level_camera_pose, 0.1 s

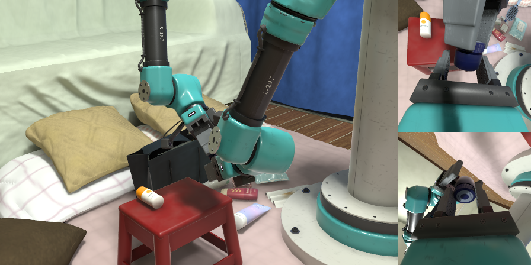R 21 373 893, 41 57 -71, 30 65 69, 41. L 37 407 865, -41 53 74, 87 -1 49, 55. Camera 726, -1 34 94, 100 4 0
R505593473541557429530565569041 L509602466459553574587499549055

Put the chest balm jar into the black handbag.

R504594480542560431517569570031 L511600464459553574587500549055
